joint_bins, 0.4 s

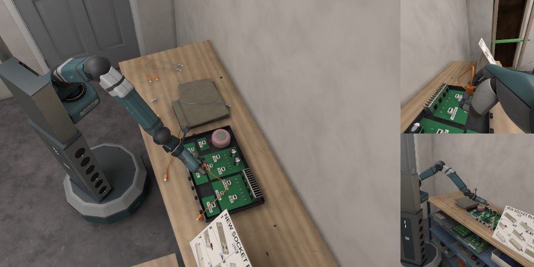R joints 87 48 89 -17 58, 141 -745 182, 54 -51 -67, -63 -77 8, 0, tips 18 36 106, 19 57 107, 6 45 63. Torso joints 649. Base. Camera -394 -1105 1410, 44 33 -83, 60 -80 0

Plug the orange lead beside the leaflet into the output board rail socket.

142 98 128 170 122 0 128 126 129 127 130 130 128 128 128 128 128 128 128
